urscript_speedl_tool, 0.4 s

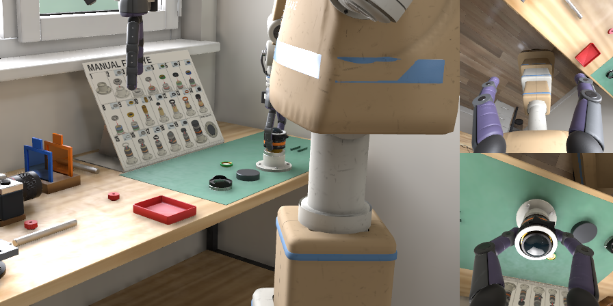R 132 477 1862, 0 100 0, -38 0 -93, 52, tips 0 -35 146, 0 34 146. L -150 194 1186, 0 100 0, -5 0 100, 126, tips 0 75 146, 0 -74 147. Base. Camera 546, 1 26 96, 100 -3 0

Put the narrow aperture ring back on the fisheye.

speedl(in_tool([0.002, -0.001, 0.021, 0.00, 0.00, 0.00]), a=5) # right
rq_move(180) # right
set_thumb([0.000, 0.000, 0.000]) # right
set_index([0.000, 0.000, 0.000]) # right
speedl(in_tool([0.000, 0.000, 0.000, 0.00, 0.00, 0.00]), a=5) # left
rq_move(0) # left
set_thumb([0.000, 0.000, 0.000]) # left
set_index([0.000, 0.000, 0.000]) # left
set_base([0.000, 0.000, 0.000])
